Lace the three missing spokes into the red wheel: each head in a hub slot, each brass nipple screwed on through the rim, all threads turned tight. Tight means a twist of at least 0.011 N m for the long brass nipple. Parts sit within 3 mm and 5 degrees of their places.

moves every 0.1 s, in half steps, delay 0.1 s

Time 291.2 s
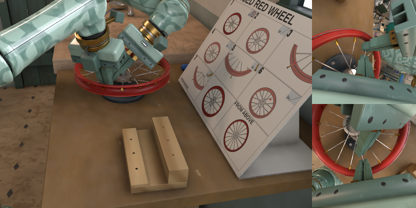C530 R474582417512594533595499467003e421548346 L475579424432569473427432510000e452532479

L500500498495504487500
L500502498490508471500
L502502498485510458500
L502502498484510452500
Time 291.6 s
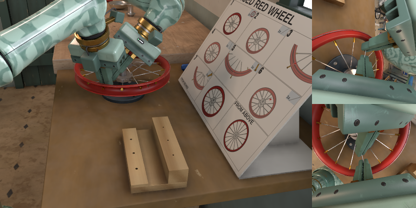C530 R474582417512594533595500467003e421548346 L475579424442576472419444515000e451531483

L504502497483512448500
L504502497481512449500
L503500495481512449500
L503500495481512449500
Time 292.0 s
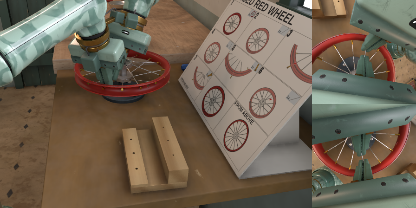C530 R474582417512594533595499467003e421548346 L476580424472589465406481527000e447530498

L503500495481512449500
L503500495481512449500
L503500495481512449500
L503500495480512449500
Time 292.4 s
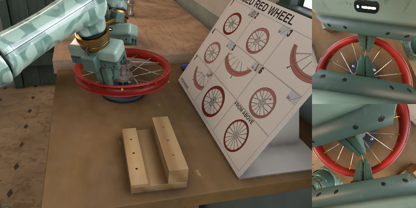C530 R474582417512594533595499467003e421548346 L477580424504589454409523535000e441532511

L503498495480512449500
L503498495481512449500e468516541
L503498493483510456500
L501498494487508468510
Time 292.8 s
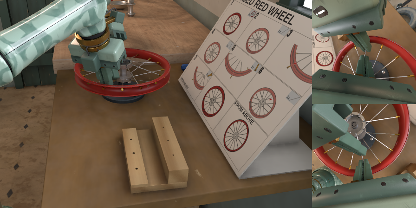C530 R474582417512594533595499467003e421548346 L478580423532574441429560537000e434535521

L499498494493504483500
L500500498
L500500502500500500500
L500502502503498505500
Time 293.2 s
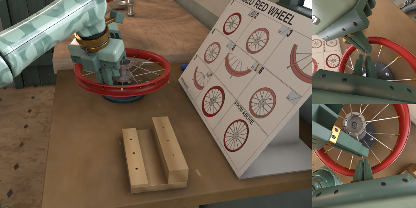C530 R474582417512594533595499467003e421548346 L478579422538568437437569536010e431538525

L500504502513492534500
L498506502526484568500
L495504503535480591500
L488500502539478604500
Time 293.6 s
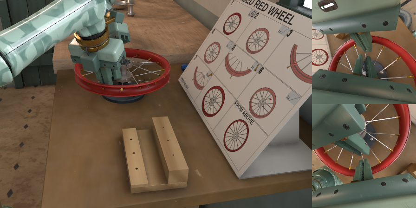C530 R474582417512594533595499467003e421548346 L478581423517584449415539537010e436535519

L486498503540476608500
L486494503538476607500
L488492500534478597500
L490492500528480580490
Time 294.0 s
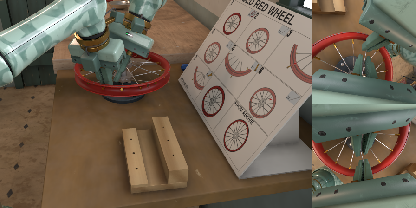C530 R474582417512594533595500467003e421548346 L475580424453583470412458521010e449530495

L493494497518488547500
hold
L498498498500500502500
L498498498500500498500
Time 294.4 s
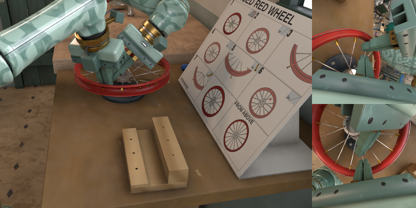C530 R474582417512594533595500467003e421548346 L475579424433569473427432510000e452532479

L500500498495504487500
L500502498491508473500
L502502498486510460500
L502502498484510452500
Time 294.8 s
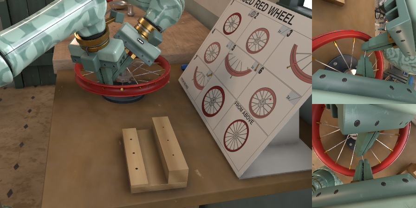C530 R474582417512594533595500467003e421548346 L475579424442576472419443515000e451531483

L504502497483512448500
L504502497481512447500
L504500497481512447500
L504500497481512449500e475496558
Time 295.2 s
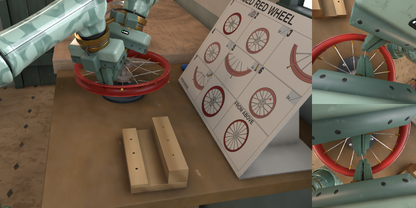C530 R474582417512594533595499467003e421548346 L476580424472589465406482527000e447529498

L503500495481512449500
L503500495481512449500
L503500495481512449500
L503498495481512449500
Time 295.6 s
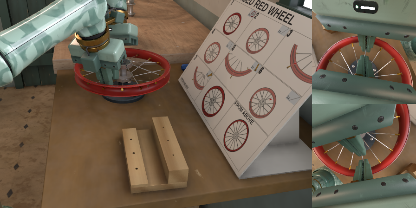C530 R474582417512594533595499467003e421548346 L477580423505589454409523535000e441530511

L503498495481512449500
L503498495482512451500
L503498495483510458500
L501498496487508468510
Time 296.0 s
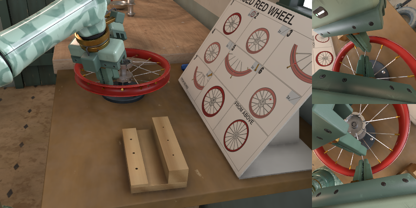C530 R474582417512594533595499467003e421548346 L478580423532575441429559537000e434534521

L499498496492504481500
hold
hold
hold
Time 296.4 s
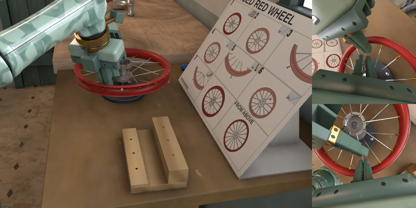C530 R474582417512594533595499467003e421548346 L478579423538567437437569536010e431537525

hold
L500504502513490536500
L499506504529482572500
L494504501535480593500
L488502502537476605500
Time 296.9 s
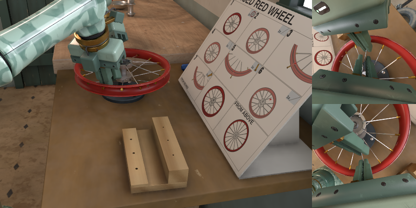C530 R474582417512594533595499467003e421548346 L478580423523581446420547536010e436534519

L486498503538474609500
L486494501538476607500
L488490500534478597500
L491490498527482582490
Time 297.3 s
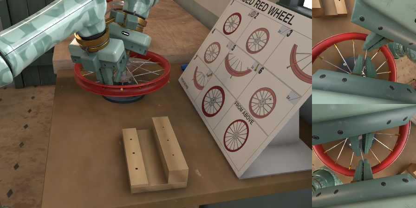C530 R474582417512594533595499467003e421548346 L476581424461587468408467523010e448529495

L495492497516488548500
hold
L499498496
L499498496499502496500
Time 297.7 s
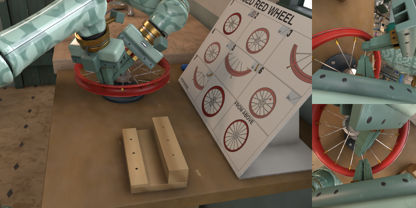C530 R474582417512594533595499467003e421548346 L475579424433569473427432509000e452531479

L499500496495504487500
L501500496491506473500
L503502495486510460500
L503502495484512450500
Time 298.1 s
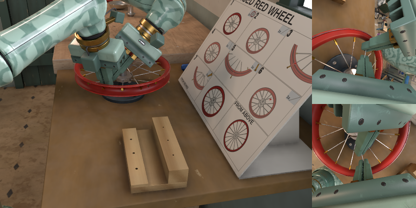C530 R474582417512594533595499467003e421548346 L475580424439574472421440513000e451530483

L505502495481512447500
L505500495481512445500e477490570
L505500495481512445500
L505500495481512447500
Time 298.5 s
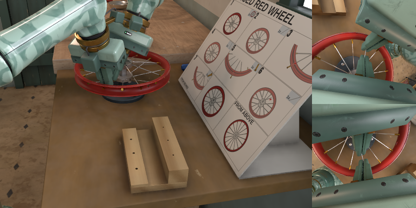C530 R474582417512594533595499467003e421548346 L476580424468588466406475525000e447528498

L505500493481512447500
L505498493481512447500
L505498493481512447500
L503498493481512447500
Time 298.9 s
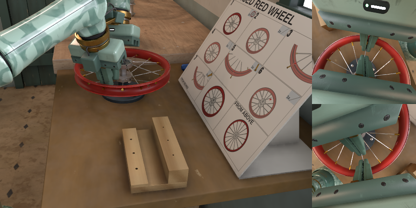C530 R474582417512594533595499467003e421548346 L477580424500590456408517534000e441530511

L503498493479512447500
L503498493480512449500
L503498493483510456500
L501498494487508466510
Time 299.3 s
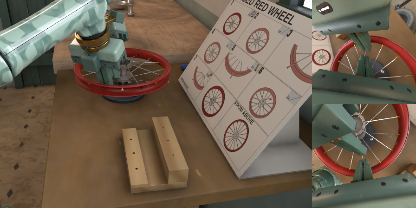C530 R474582417512594533595499467003e421548346 L478580423529577443425555537000e434534521

L499498494492506481500
L499500494496502493500
hold
L498498500501498506500
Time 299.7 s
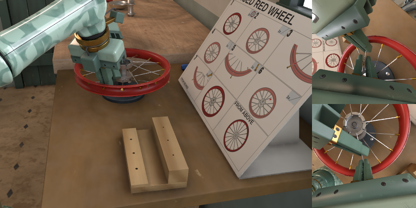C530 R474582417512594533595499467003e421548346 L478580423539568438437569536010e431537524

L498500502513492536500e525472471
L496504503526484568500
L493504504535478591500
L489502504537476603500
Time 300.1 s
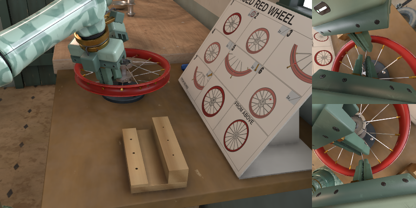C530 R474582417512594533595499467003e421548346 L478580423523581446420547537010e436532519

L486498503538476609500
L486496501538476609500
L489492498534478597500
L491492498526482580490
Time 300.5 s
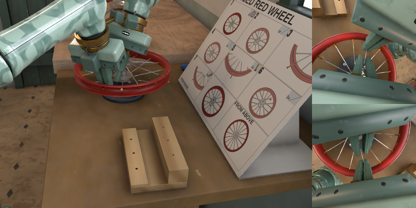C530 R474582417512594533595499467003e421548346 L476580424461586468409466523010e449528495

L494494499515488546500
L498498498
hold
hold
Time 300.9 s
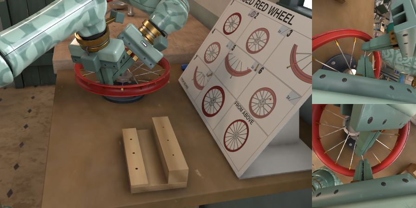C530 R474582417512594533595499467003e421548346 L475579424433569473427433509000e452531479

L500502498495504487500
L500502500492506473500
L502504500488510460500
L504504497484510450500
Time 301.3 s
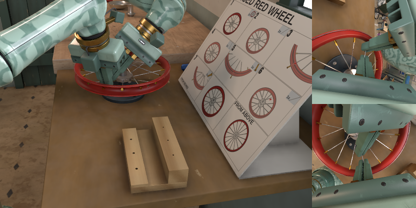C530 R474582417512594533595499467003e421548346 L475579424439575472421440513000e451529483

L504502497481512447500
L504502497481512449500
L504502497483512448500
L505502497483512448500
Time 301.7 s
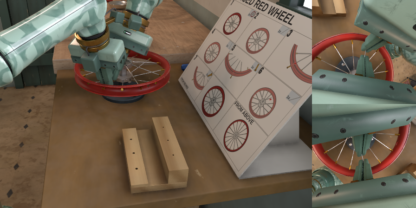C530 R474582417512594533595499467003e421548346 L476580424468588466406476526000e447528498

L505502497481512449500
L505500497481512447500
L505502497481512447500e468508555
L505500495481512449500
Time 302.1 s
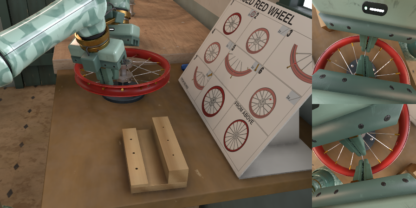C530 R474582417512594533595499467003e421548346 L477580423501590456408518535000e441529511

L505500495481512449500
L505500495482510451500
L503500495483510456500
L503500495487508466510
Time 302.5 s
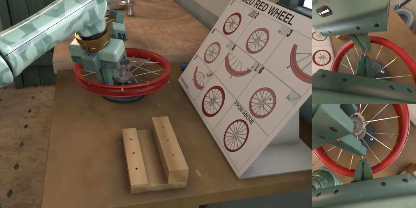C530 R474582417512594533595499467003e421548346 L478580423529577443426556537000e434533521

L501500496494504483500
hold
L500500498500500500500
L500500500501498506500
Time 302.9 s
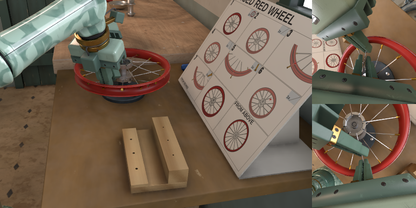C530 R474582417512594533595499467003e421548346 L478579422538568438437569536010e431535524

L500504502513490534500
L499506504526484566500
L493504504533480591500
L489502504537476605500
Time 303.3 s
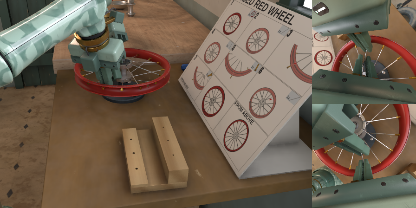C530 R474582417512594533595499467003e421548346 L478580423524581446420548537010e436532519

L486498503539476611500
L486494501538476607500
L488494500534478597500
L492494500528482580500
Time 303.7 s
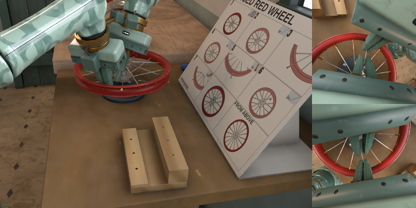C530 R474582417512594533595499467003e421548346 L476580424461586468408467523010e448528495

L495494497518488547500
hold
hold
L498500502500500500500
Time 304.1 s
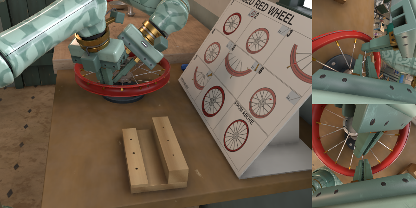C530 R474582417512594533595500467003e421548346 L475579423433569473427433509010e452531478

hold
hold
L498498498
L498498498500502500490
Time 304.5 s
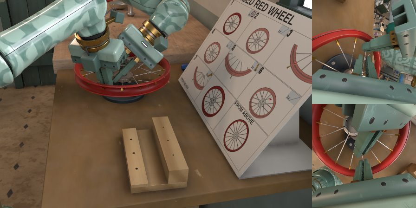C530 R474582417512594533595500467003e421548346 L475579424433569473427432509010e452531478

L498498498
hold
hold
L498500498500500498500
L500500500495502487500
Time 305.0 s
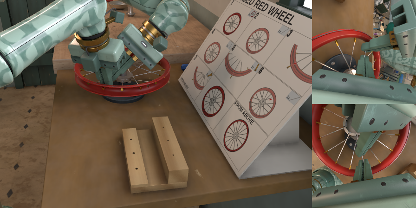C530 R474582417512594533595500467003e421548346 L475579424433569473427432510000e452531478

L500502500491506473500
L502502500486510460500
L502502500484512452500
L504502497481512449500e478482572
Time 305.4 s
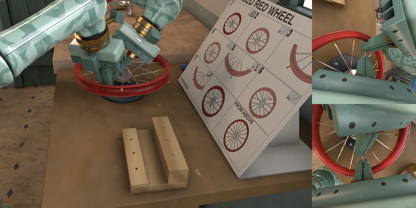C530 R474582417512594533595500467003e421548346 L475579424445579471416448516000e451529486

L504502497481512449500
L504502497481512449500
L504502497481512449500
L504502497481512449500
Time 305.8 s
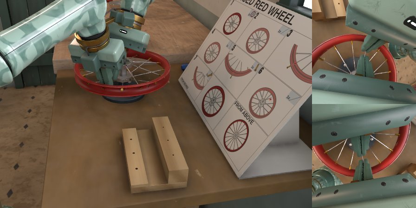C530 R474582417512594533595499467003e421548346 L476580424476590464405486529000e446526501

L504500497481512449500
L505500497481512449500
L505500497481512447500
L505500495481512447500
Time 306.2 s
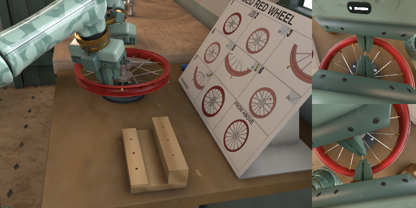C530 R474582417512594533595499467003e421548346 L477580423508588453411527536000e439528513

L503500495482512451500
L503498495483510458500
L501498496487508468510
L501500496492504481500
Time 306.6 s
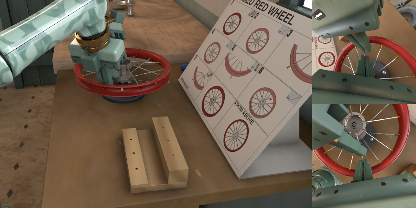C530 R474582417512594533595499467003e421548346 L478579423533573440431562537000e433533523

L500502500500500500500
L500504502513492534500
L498504502526484568500
L493504504535478591500e557454417
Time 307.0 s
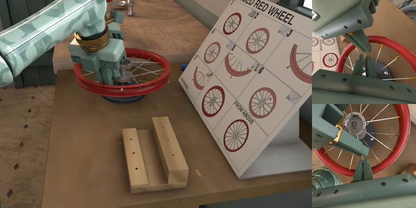C530 R474582417512594533594499467003e421548346 L478580423532574441429561537010e433534522

L489502504539476604500
L486498503538476609500
L486494501538476609500
L488492500534478597500
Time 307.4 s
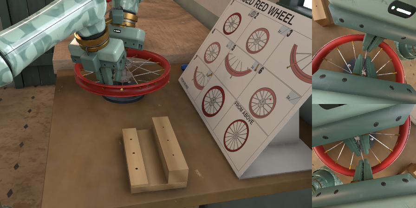C530 R474582417512594533595499467003e421548346 L476581424477590464405487529010e446526502

L491492498528482580490
L493494497516488548500
hold
hold
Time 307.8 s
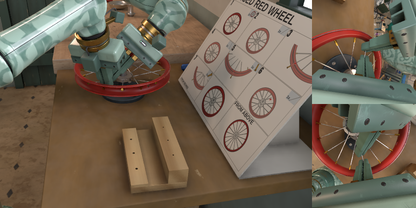C530 R474582417512594533595499467003e421548346 L475579424433569473426433510000e452530479

L498500498499502496500
L500500498497504486500
L500502498492506473500
L502502498486510460500
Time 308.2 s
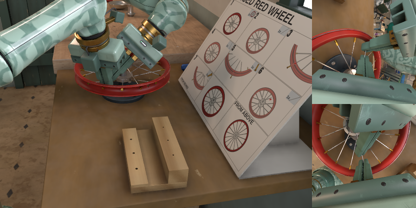C530 R474582417512594533595499467003e421548346 L475579424435571473425435511000e452529480

L502502498482512451500
L504502497481512449500
L504502497481512449500
L504502497481512449500
